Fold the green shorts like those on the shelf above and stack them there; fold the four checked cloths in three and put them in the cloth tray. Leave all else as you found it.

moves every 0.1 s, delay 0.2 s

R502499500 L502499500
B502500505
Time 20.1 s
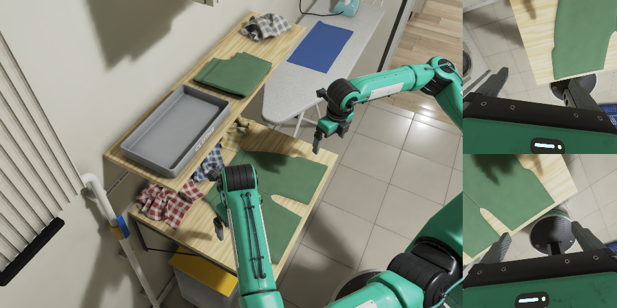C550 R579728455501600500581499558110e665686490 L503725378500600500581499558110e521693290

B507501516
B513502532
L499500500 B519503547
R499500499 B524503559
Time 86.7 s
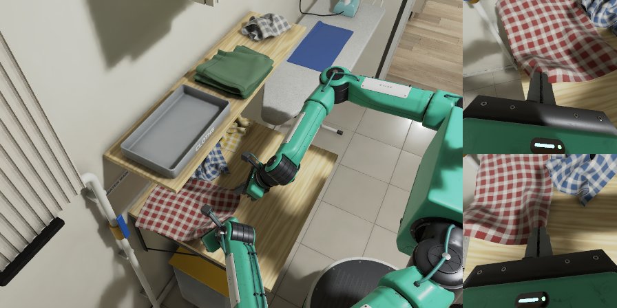C550 R505748424442580517528500596002e587693492 L484748387462579548579500562002e519685272

R515470501500496498500 L514470500499500499500
R514469502500496499500 L513469501
R512468503499497499500 L513468502499499499500
R511468504499496498500 L512468504499499499500
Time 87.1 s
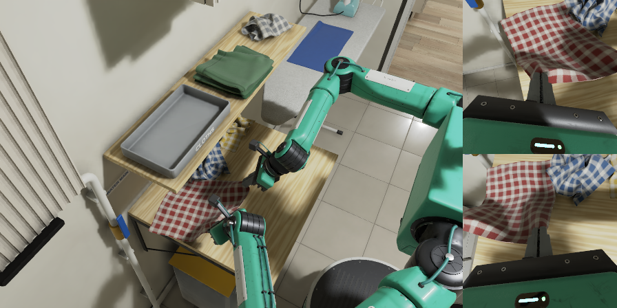C550 R510737424443581514524500597002e589686497 L489737387463580547579500562002e520681270

R510468504500496498500 L510468505498500499500
R508468506500496499500 L508468506e496485507
R506468507 L507468507
R506468508 L506467508
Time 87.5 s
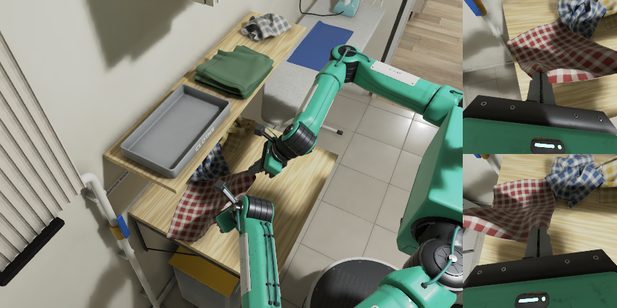C550 R514722426444582510518500598002e592678501 L493722389464582545578500562002e519676272

R505467508500499500500 L505467509
R504468509 L504468509
R503468511500499500500 L503467510
R503468511500499500500 L503468511
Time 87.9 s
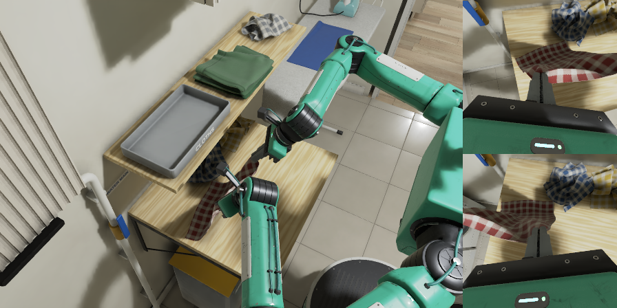C550 R515710429444582510517500599002e595671504 L494710392464582545578500562002e517671275

R502468511 L502468512
R501469512500499500500 L502469512e494485515
R500473511500499500500 L500473511e495484514
R499478509 L500478510500500500500e495490513
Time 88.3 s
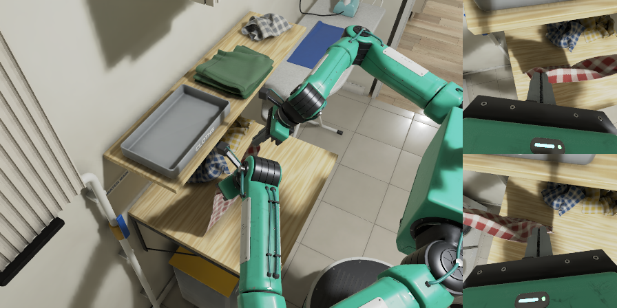C550 R515697434444582509516500599002e599664506 L494697397464582545578500562002e515666281

R499484507500499500500 L500484508e496494511
R500488506 L500488506
L500492503
hold
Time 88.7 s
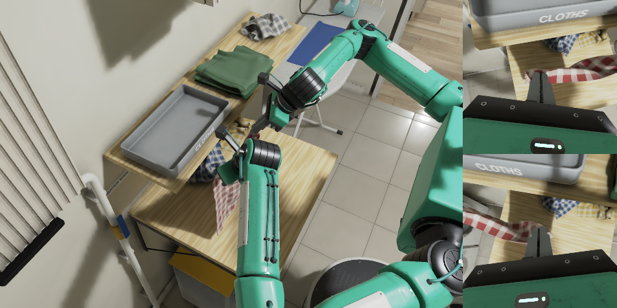C550 R514690437444583508514500599002e601661507 L494690400464582545578500562002e513662285

R502499500 L502499500
hold
hold
hold
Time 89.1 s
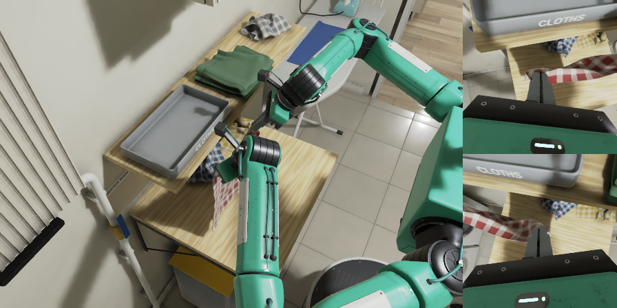C550 R515689438444582508514500599002e601661507 L493690401464582545578500562002e513661285

hold
hold
hold
hold
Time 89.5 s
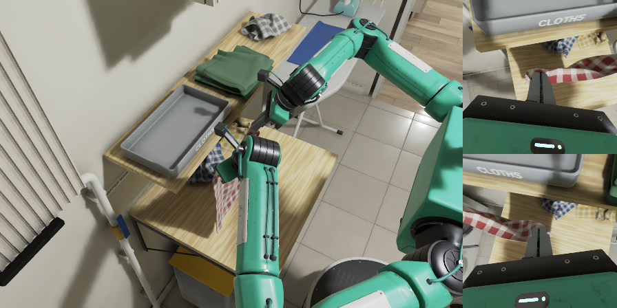C550 R515689438444582508514500599002e601661507 L493690401464582545578500562002e513662285

hold
hold
hold
hold
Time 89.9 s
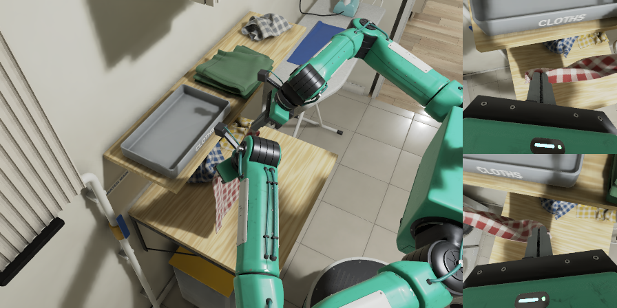C550 R514689438444582508514500599002e601661507 L493690401464582545578500562002e513662285

hold
hold
hold
hold
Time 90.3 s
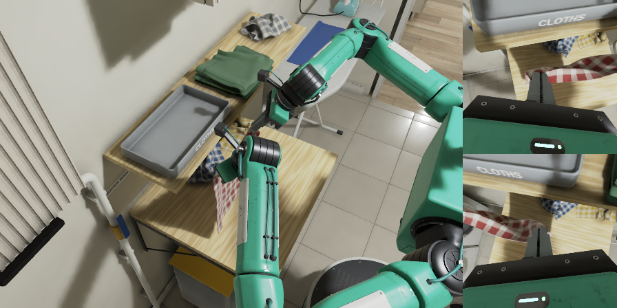C550 R514689438444582508514500599002e601661507 L493690401464582545578500562002e513662285

hold
hold
hold
hold
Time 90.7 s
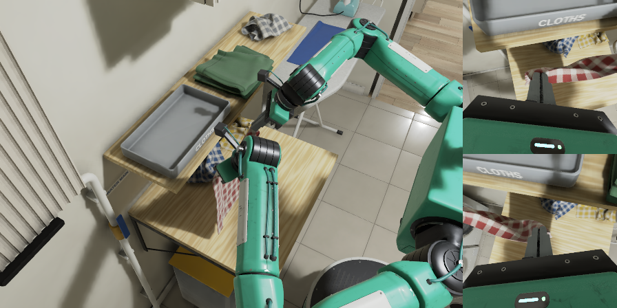C550 R514689438444582508514500599002e601661507 L493690401464582545578500562002e513662285

hold
hold
hold
hold
hold
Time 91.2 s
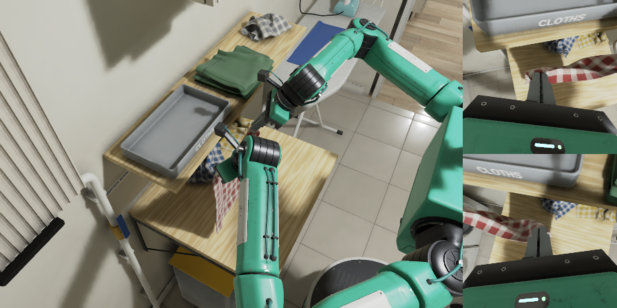C550 R514689438444582508514500599002e601661507 L493690401464582545578500562002e513662285

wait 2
R504499499 L504498499
R507498498 L507498498499500499500
R510497497500500499500 L510497496
R513497496500500498500 L512497495498499499500
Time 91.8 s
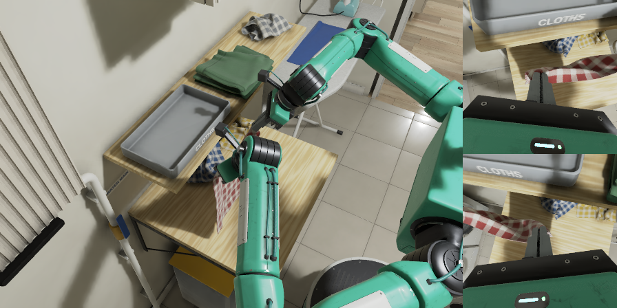C550 R515689437444582508514500599002e601660507 L494689400465582544578500562002e514661284

R516497494500499497500 L515497493498499498500
R518497493500499497500 L518496492497500497500
R522498491499500496500 L520496491497500497500
R524498490499500496500 L523496490496500497500
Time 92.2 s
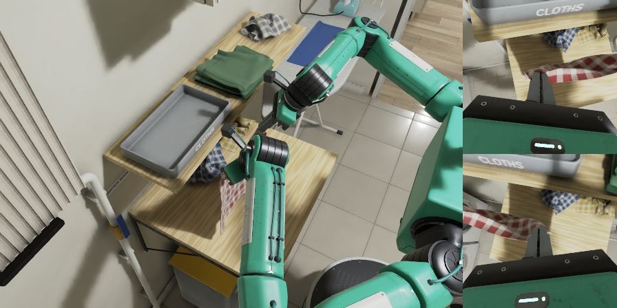C550 R522688434447585508514500599002e601659507 L501688397467585541578500563002e514660283

R526497490499500495500 L524497489496500497500
R526497490499500495500 L524497488496500497500
R525498489500500496500 L524498488496500497500e503493496
R525500489500500496500 L524498488497500497500
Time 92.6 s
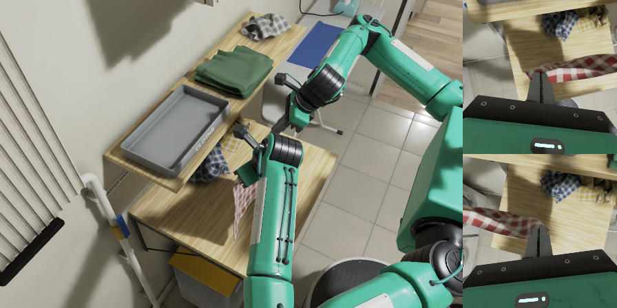C550 R531687430453588507514500599002e602657507 L509688392470588537578500563002e515659282

R526500489499500495500 L525499488496500497500
R525500490499500495500 L525499488496500497500
R525500490499500496500 L524500489496500497500
R525500489499500496500 L524500489497500497500
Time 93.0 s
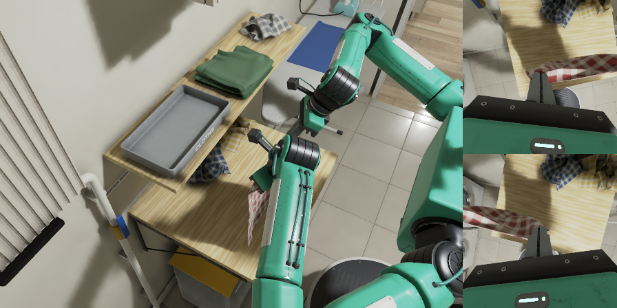C550 R541688426458591506514500599002e601655506 L519687387474591532578500563002e517657280

R525501489500500495500 L525500488497500498500
R525502490500500495500 L524501488496500497500
R522504491499501495500 L521505490496500496500
R516508494499501494500 L515508493495500496500
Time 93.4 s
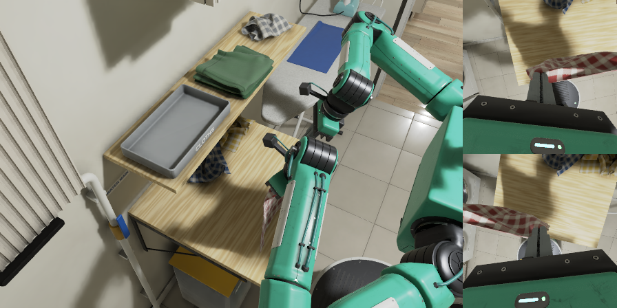C550 R551688421464593506515500599002e601654505 L529688382477593528578500563002e517656279

R504513500 L503513500e498501503
R492517506 L492516506
R486518510 L487517509
R486517510 L486517509
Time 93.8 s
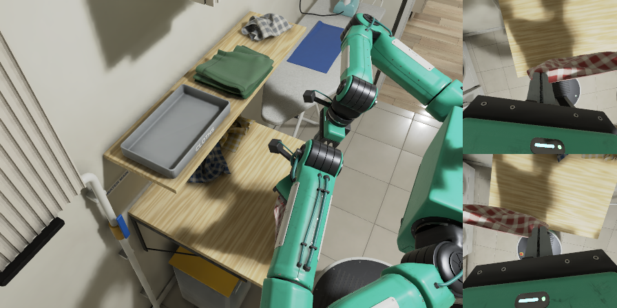C550 R553694420469595505516500599002e599656504 L530693381481595524578500563002e517656280

R486516510 L486516509
R486515510500500500500 L485515509
R485514510 L484515510
R484514511 L484514510
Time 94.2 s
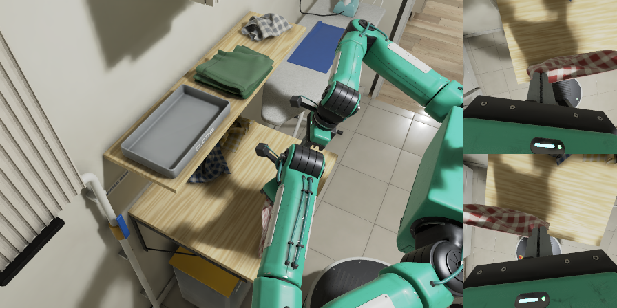C550 R546701424469595505516500599002e600662506 L523701385481595524578500563002e515660282

R483514511 L483513510
R483513511 L483513510
R483512511 L483512511
R483511512 L483511511e495504509
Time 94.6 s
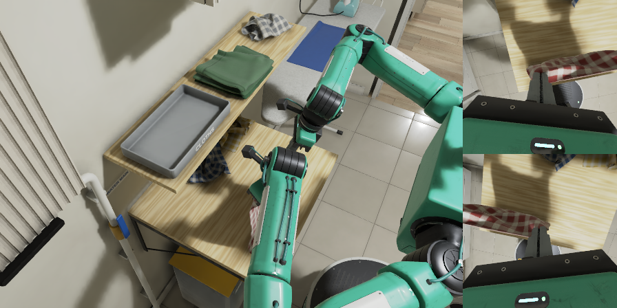C550 R538707429470595505516500599002e600667507 L516707389481595524578500563002e513664285

R483510512 L482511511e496501509
R483511512 L482511511e495504510
R482511512 L482510511e495505510
R481509512 L482509511
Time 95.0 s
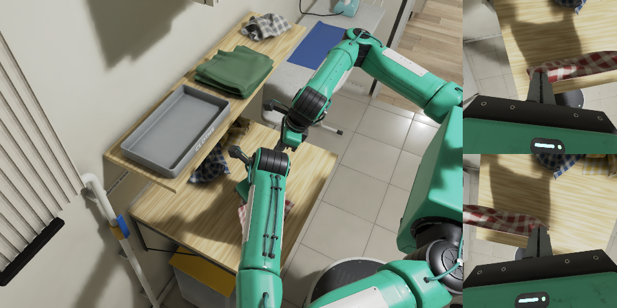C550 R530712433470595505516500599002e600670508 L508712394481595524578500563002e511665288

R482509512 L482509511
R482508512 L482508511
R484507511 L483507510
R485506509 L485506509
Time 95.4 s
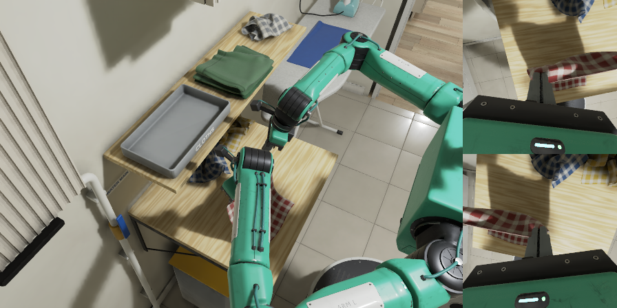C550 R521717439470595505516500599002e599673507 L498717399481595524578500563002e509667293

R488504508 L488504507
R491503506 L491503506
R494501505 L493502504
R496501503 L495501503
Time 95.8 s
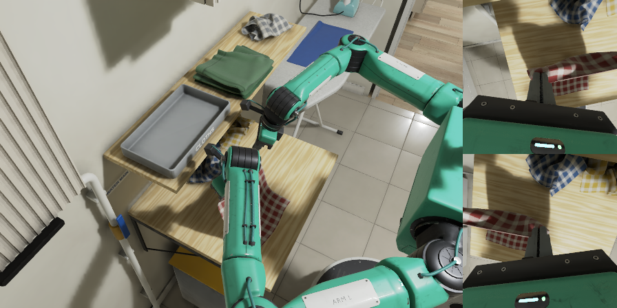C550 R515719442469595505516500599002e598674506 L493719402481595524578500563002e508668296

hold
R501499501
hold
hold
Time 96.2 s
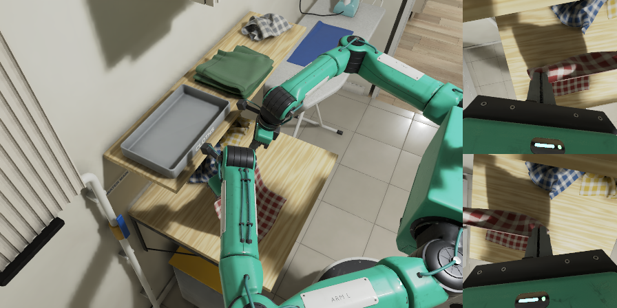C550 R514720443469595505516500599002e597675506 L492720403481595524578500563002e508669297

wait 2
R499499502500500501500 L498499502
R496499504501500503500 L495499504501500501500
R493500506501500504500 L492500506503500503500
R490500507501500506500 L490501507505500504500
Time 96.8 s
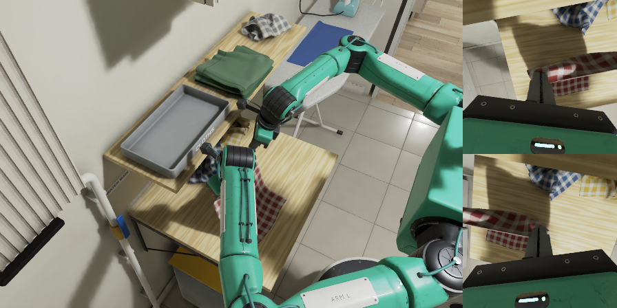C550 R513720444467594505516500599002e598675506 L490720404480595525578500563002e508669297

R486500509501500509500 L486502508507500506500
R485500510502499511500 L484503509508500508500e501505495
R489501508503499513500 L487505507510500509500
R496503504502500513500 L494506504510500509500
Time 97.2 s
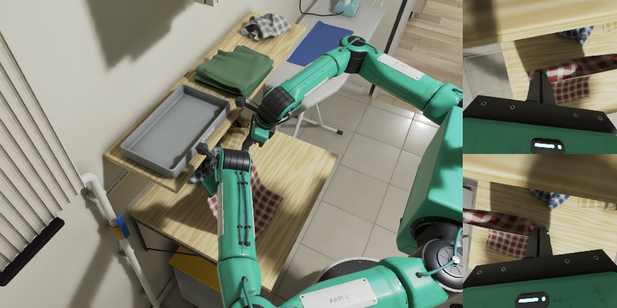C550 R507720447457590507516500599002e599676507 L484721407473590534578500563002e508671296

R506504498501500509500 L505507497507500506500
R514505493 L514506492
R518505491 L518505490
R519506491 L518505490
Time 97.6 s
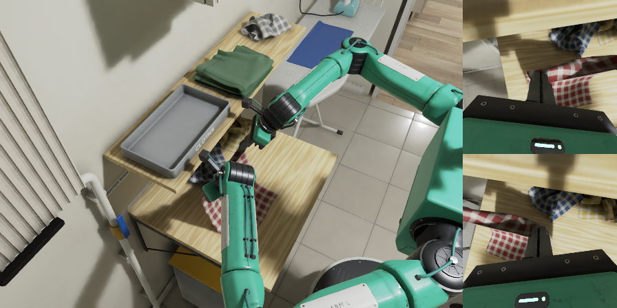C550 R508722446446584508515500599002e602679510 L485724407466584543578500563002e509675291

R519507491 L518506491
R518507491 L518507491
R517509491 L517509491
R517510492 L516510491
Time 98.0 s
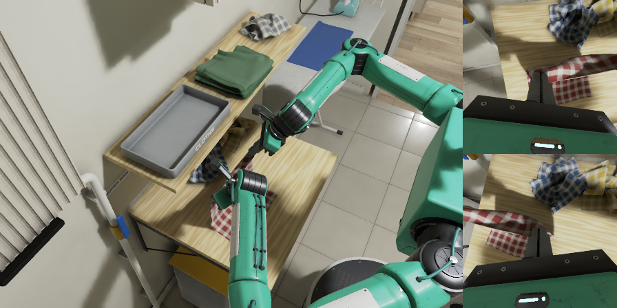C550 R516726442446584508515500599002e603681511 L493728402466584542578500563002e511676287

R516512492 L515511492e502502496
R515513493 L515512492
R515513493 L515513492
R515514493 L514514493
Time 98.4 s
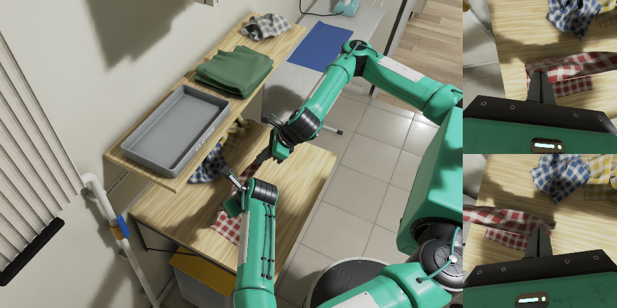C550 R521730438446584508516500599002e604683511 L498732399466584542578499563002e512677283

R514514493 L513513494
R514514493 L513513493
R514514494 L514513493
R514514493 L514513493
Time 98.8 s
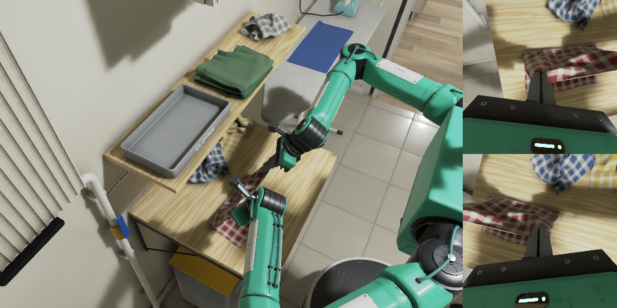C550 R527737435446584508515500599002e604687511 L504739396466584542578499563002e513681281

R514514493 L514513493
R514514493 L513514493
R514514493 L513514493
R514514494 L513513493
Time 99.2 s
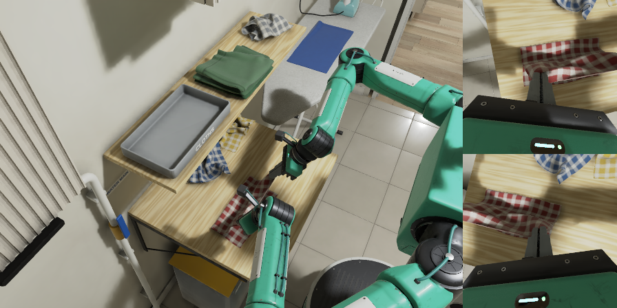C550 R533744432446584508515500599002e604691511 L510745393466584542578499563002e515684279

R514514494 L513513493
R514515493 L513514493e501503499
R514515493 L513514494e501505499
R513514494 L513513494e502508499
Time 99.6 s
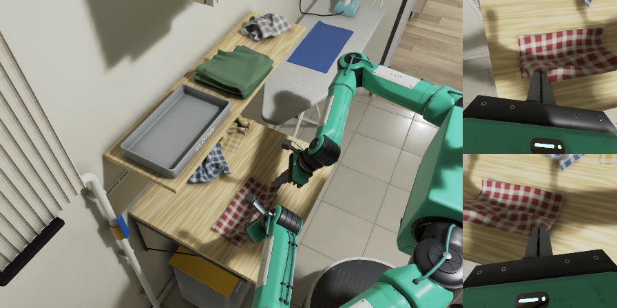C550 R537750429446584508516500599002e604695510 L514750390467584542578499563002e516686277

R513514494 L513513493500500501500e502507498
R514515493 L512514493e502507498
R513515494 L512514494
R513515494500500501500 L512514494
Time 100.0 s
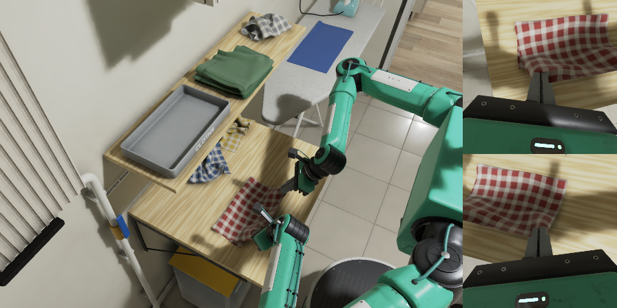C550 R542756426446584508516500599002e604700509 L519756387466584543578500563002e517689276

R513515494 L512514493500500501500
R514514494501500501500 L512514493
R514514493501500501500 L513513493501500501500
R514513493 L514511493
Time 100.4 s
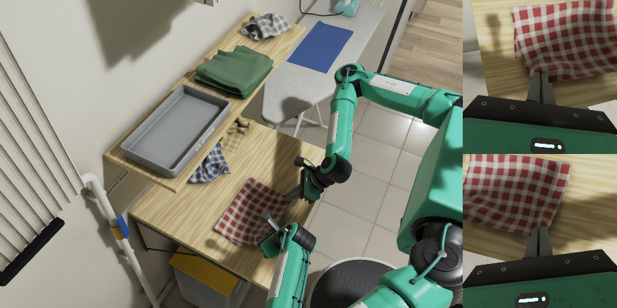C550 R547763423445583509516500599002e604705507 L524763384466584543578500563002e518693275

R514510493500500501500 L513509493501500501500
R512507495 L511507495
R509506496500500501500 L508505496500500501500
R507504498 L506503497500500501500
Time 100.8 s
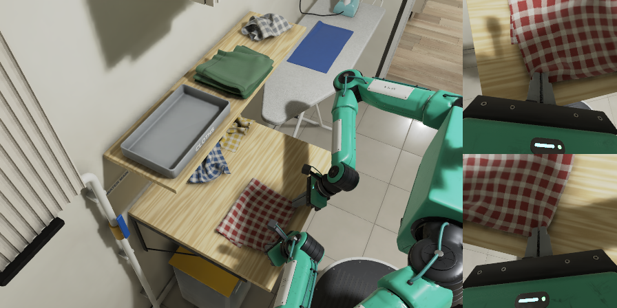C550 R553768420444582509516500599002e604710506 L529767381465582544578500563002e520697273

L504501499
R502500500
hold
hold
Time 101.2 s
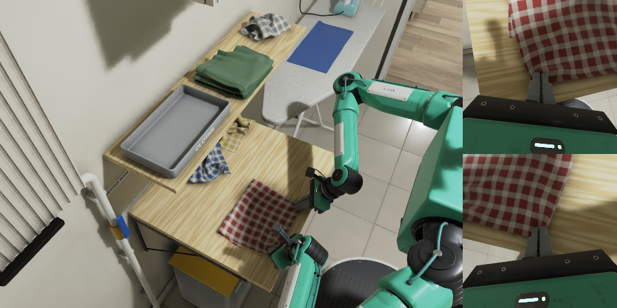C550 R554769420443582509516500599002e605711505 L530768381464582544578500563002e520698273

hold
R502499500500500500538 L501499500500500500538
hold
hold
hold
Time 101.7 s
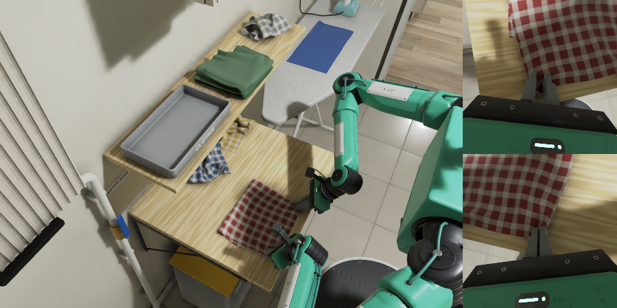C550 R554769420443582509516500599034e604711505 L530768381464582544578500563041e520698272

hold
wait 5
R503495501500501499516 L502495499499500500515
R504490501500503498500 L503490497498501499500
R505486501499507497500 L503485496497502498500
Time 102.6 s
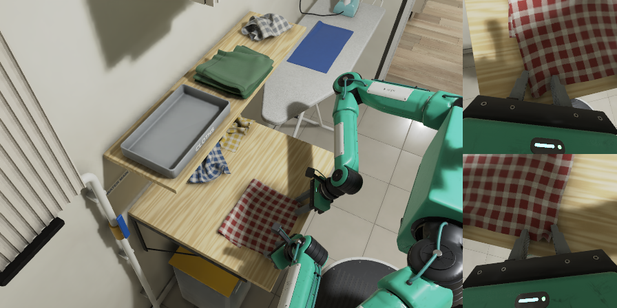C550 R554768420444582509516500599050e604711505 L530768381464582544578500563044e520697272

R505484501497511496500 L503484496496504498500
R503486502494513496500 L501486498495507499500
R501491503492514496500 L499490501494509499500e495485503
R498494504491515496500 L497493503494510500500
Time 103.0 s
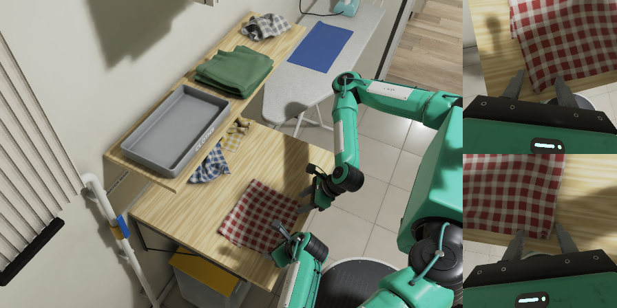C550 R556762420450586513530503595056e603710504 L531762379469586542582501558055e520693271

R496494505490516497500 L496494503494510500500
R496494505490516497500 L495495503494510500500
R495495505490515497500 L494495504494511500500
R494496505491515497500 L493495505494511500500
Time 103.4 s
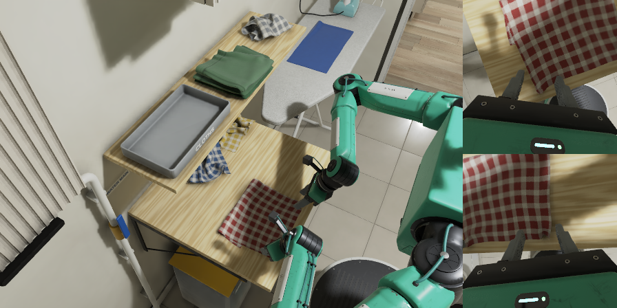C550 R554760422457589511549513586056e605713505 L529760380474589539588505547055e518688273

R493496506491515497500 L493495505494510500500
R492496506491515497500 L493496505494510500500
R492496507490515497500 L492497505494510500500
R493497506490515497500 L492497505494510500500
